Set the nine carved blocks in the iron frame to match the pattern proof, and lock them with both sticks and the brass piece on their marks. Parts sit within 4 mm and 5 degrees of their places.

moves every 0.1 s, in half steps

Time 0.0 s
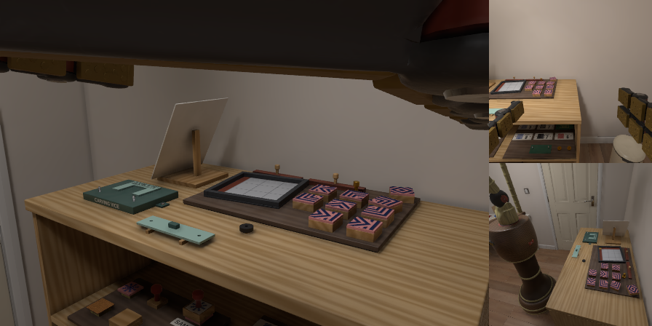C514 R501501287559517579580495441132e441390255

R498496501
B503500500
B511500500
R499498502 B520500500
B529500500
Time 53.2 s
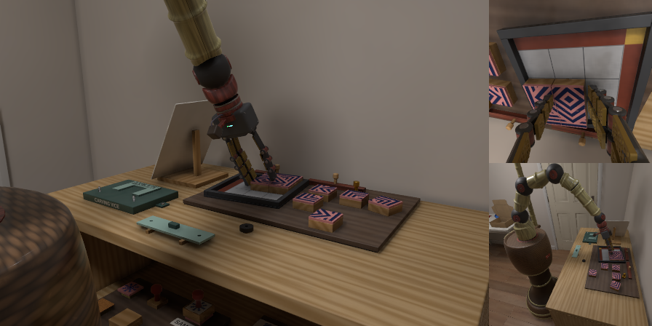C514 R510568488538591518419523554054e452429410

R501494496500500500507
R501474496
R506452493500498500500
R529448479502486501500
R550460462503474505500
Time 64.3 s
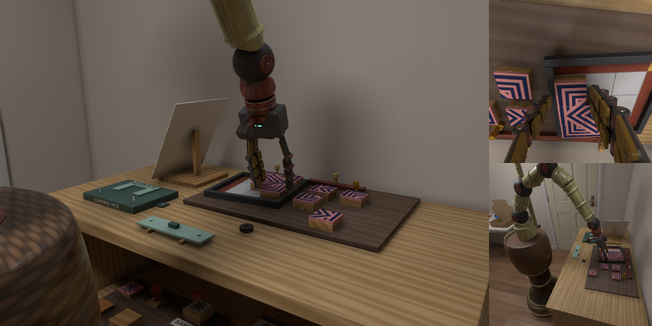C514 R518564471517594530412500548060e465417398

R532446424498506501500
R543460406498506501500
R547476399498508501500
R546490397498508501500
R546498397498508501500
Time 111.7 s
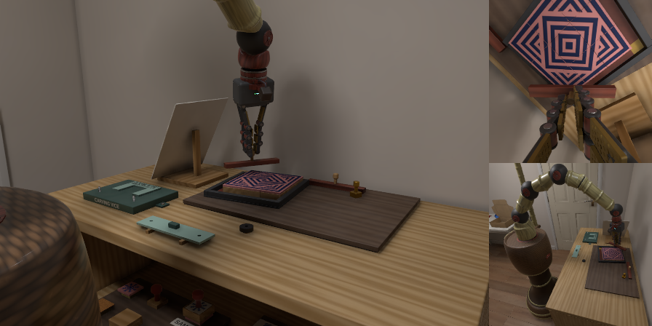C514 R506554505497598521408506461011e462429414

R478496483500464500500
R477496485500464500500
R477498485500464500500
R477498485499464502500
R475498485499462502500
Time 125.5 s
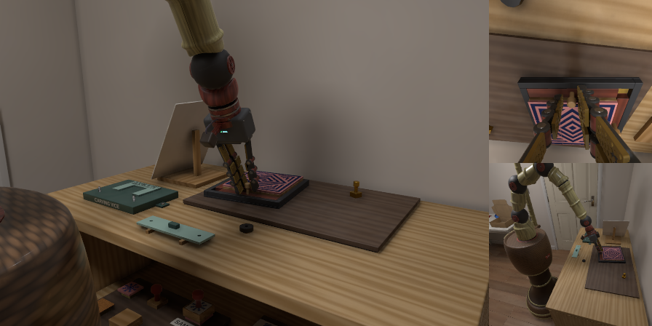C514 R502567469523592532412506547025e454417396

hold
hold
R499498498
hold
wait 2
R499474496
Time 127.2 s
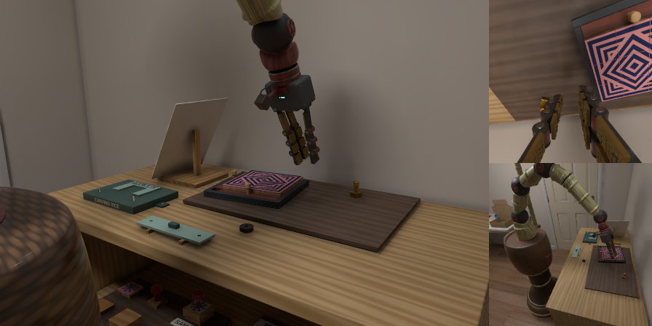C514 R539552471529593520433505574025e467419396

R599508503500528500500
R593518503498526499500
R582522502500522500500
R552526500500516500500
R525524499
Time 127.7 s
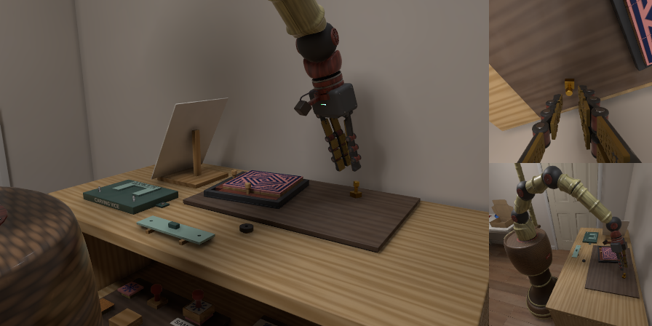C514 R561557472531594512450505587025e479432401

R506512500501504498500
R501500498
hold
hold
hold
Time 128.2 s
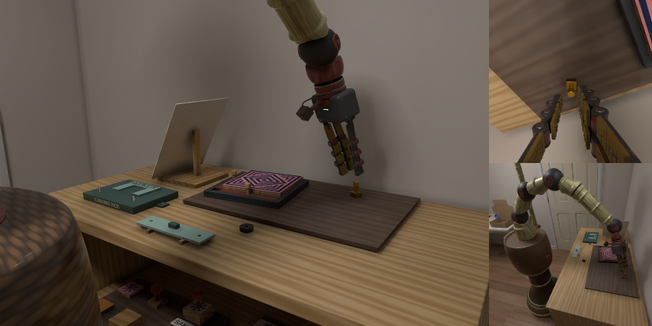C514 R562559472532594512452505587025e480434402

hold
R498498499
hold
hold
hold
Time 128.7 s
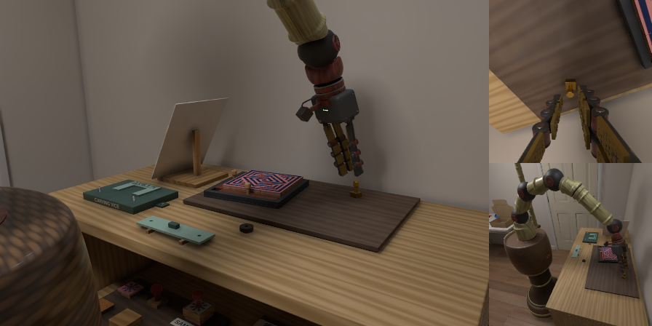C514 R562559473532594512452505587025e480434402

R507514498500498500500
R511530499
R511534499
R510526501
R506516500
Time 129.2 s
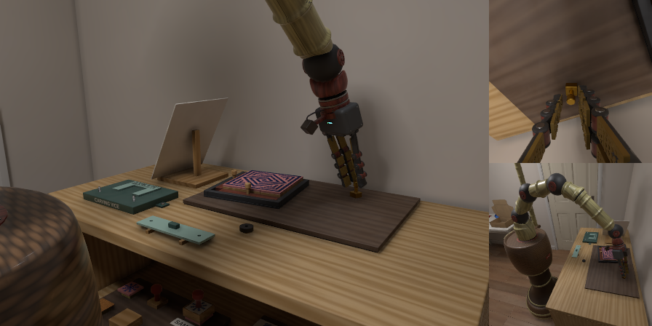C514 R565567473532594512451506587025e483439404

R502508499502500501483
R501502498
R501500496
hold
hold
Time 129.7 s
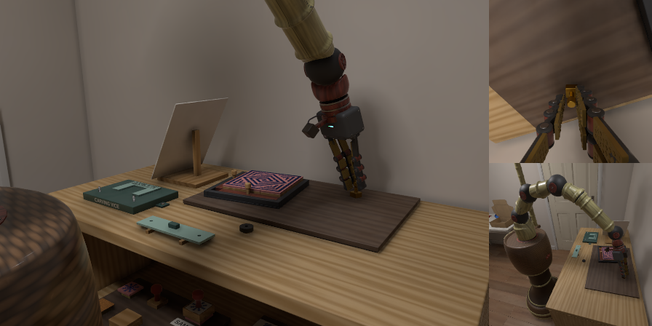C514 R565568473532594513451505587014e483441404

hold
hold
hold
R499496498501500498496
hold
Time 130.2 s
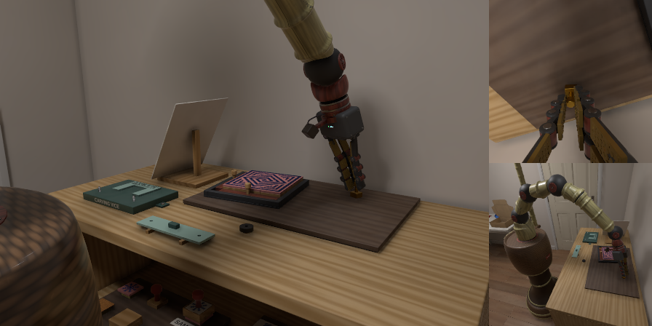C514 R565568473532594513451505587011e483441404

R499496498500500500500
hold
hold
R496474499
R485452500500498500500
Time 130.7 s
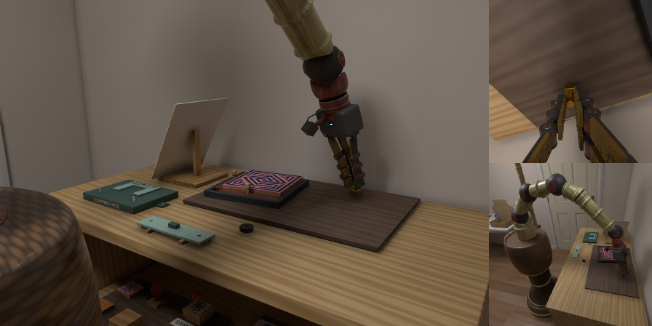C514 R565565474532594513451505587011e483440404

R452446501500492500500
R416458501500484500500
R397470504500480500500
R395478506499480502500
R395488506499480502500
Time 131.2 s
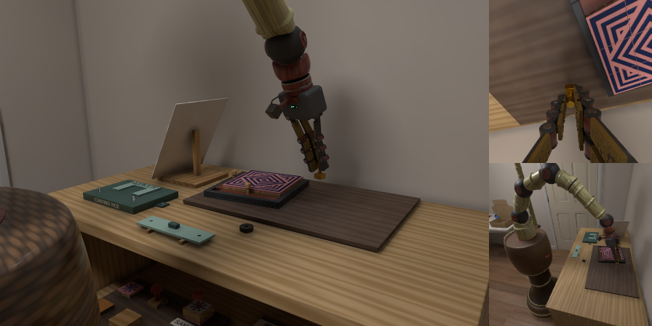C514 R544557475531594517440505579011e470426401

R395490506499480502500
R395492506499480502500
R393492505499480502500
R393494505499480502500
R393498503499480502500
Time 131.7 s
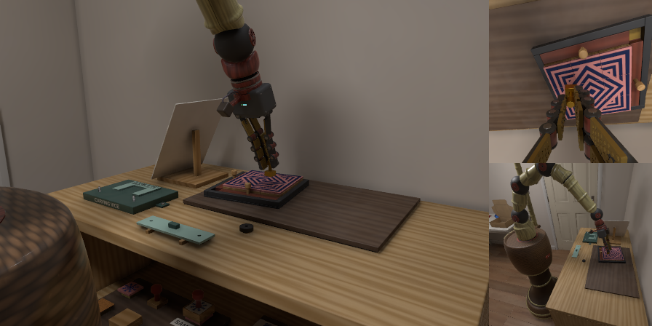C514 R512556477526594523425505566011e456417399

R395500506500478500500
R395500506500478500500
R396502506499480502500
R403506504499482502500
R431514501499486502500
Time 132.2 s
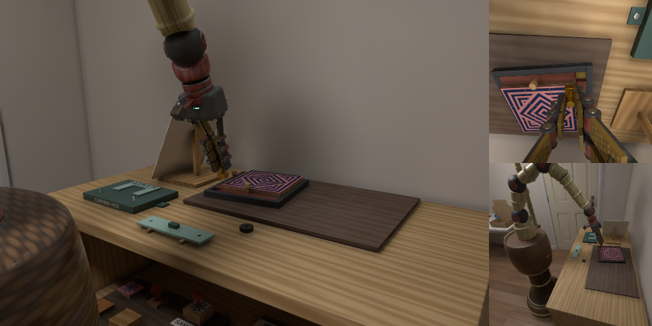C514 R488557479523594526415506552011e444413398

R463516500501492502500
R484512498
hold
hold
hold
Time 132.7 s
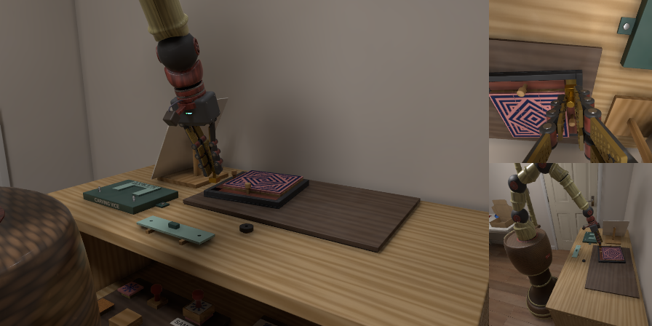C514 R482560479521594527413505549011e443414399

hold
hold
R502498499
R504500499
R504504499500502500500
R501506496
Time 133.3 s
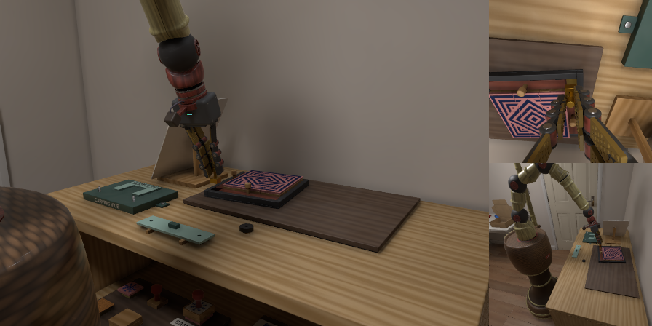C514 R483561480521594527413505549011e443414399

R499508496
R501506498
R501506498
R501506498
R501506498
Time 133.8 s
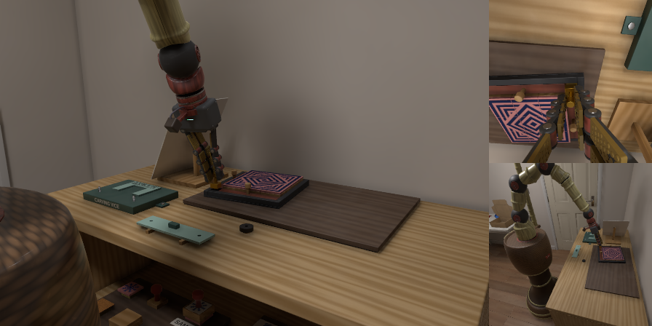C514 R483564479521594527413505550011e444416401

R501506498
R499506496
R499506496
R499506496
R499504496
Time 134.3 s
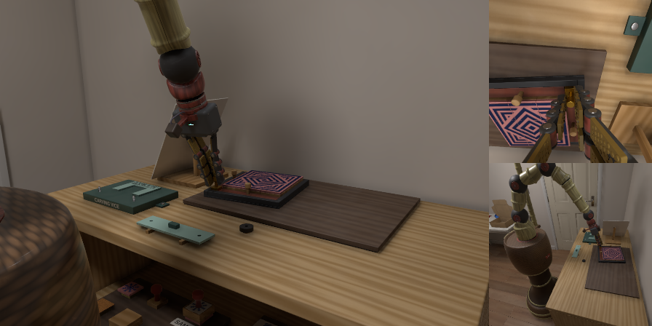C514 R483566480521594527413505550011e444418402

R499502496500500500513
R499500496
R499500496
hold
hold
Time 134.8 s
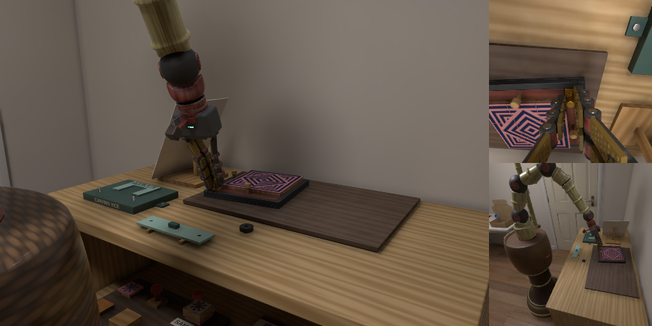C514 R483567479521594527413505550012e444419402

hold
hold
hold
hold
R499470498
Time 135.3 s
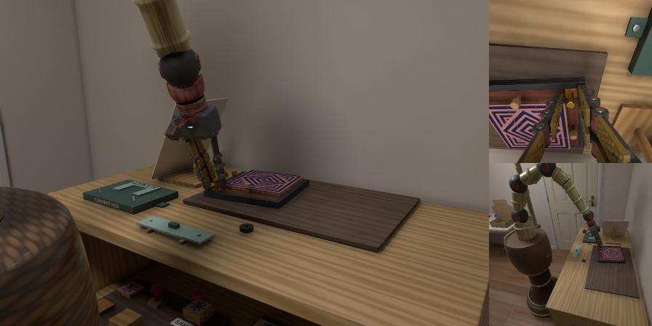C514 R483567479521594527413505550025e444419402

R499442496500500500540
R497412489500500500540
R493398481500500500540
R487392471500500500540
R484398462500500500540
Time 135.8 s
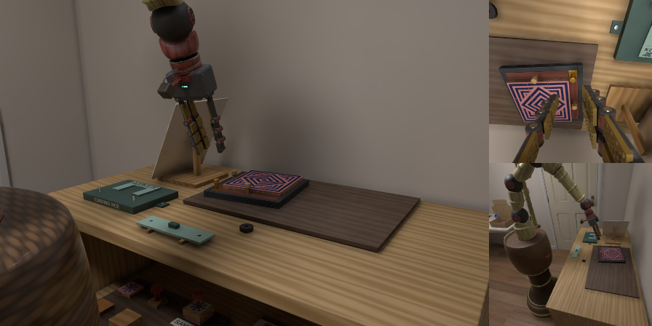C514 R481543475521594528413505550041e439405390

R482420460
R485444465
R491474479
R498490493
hold
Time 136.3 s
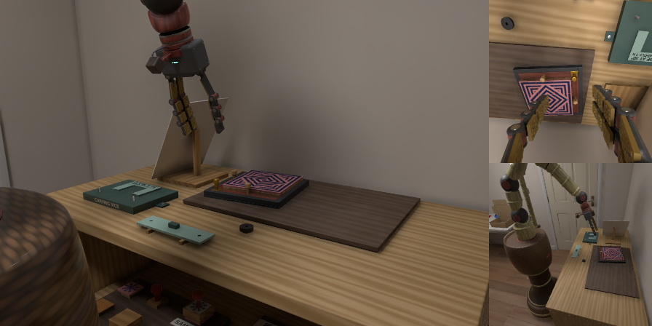C514 R478534469521594528413505550068e434398379

hold
hold
hold
hold
hold
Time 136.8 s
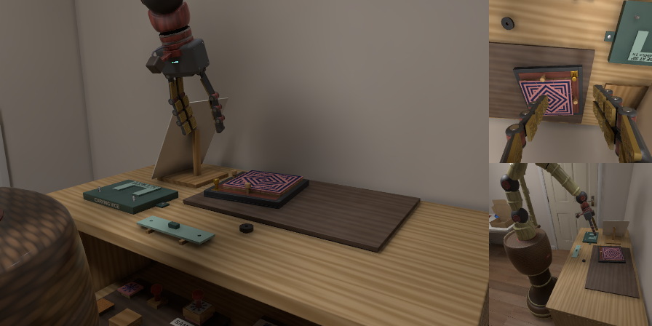C514 R478534469521594527413505550070e434398379

R503496497
hold
hold
hold
R499496498
hold
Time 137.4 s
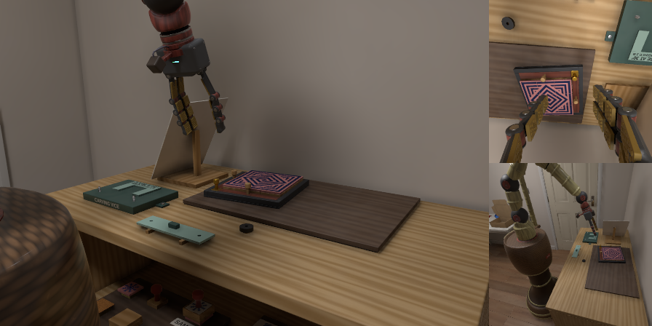C514 R479533469521594527413505550070e434397379

hold
hold
hold
hold
hold
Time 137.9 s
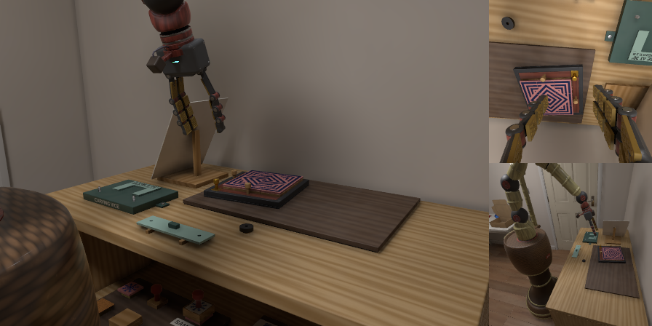C514 R479533469521594527413505550070e434398379

hold
hold
hold
hold
hold
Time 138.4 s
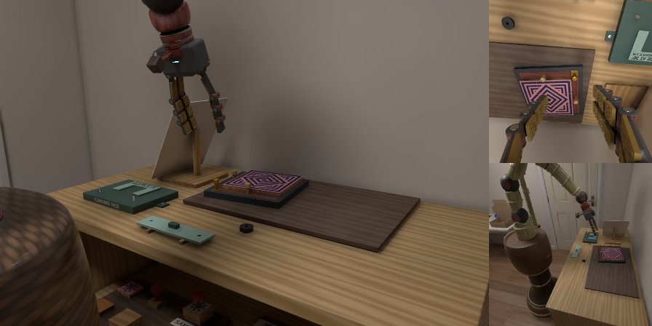C514 R479533469521594527413505550070e434397379

done
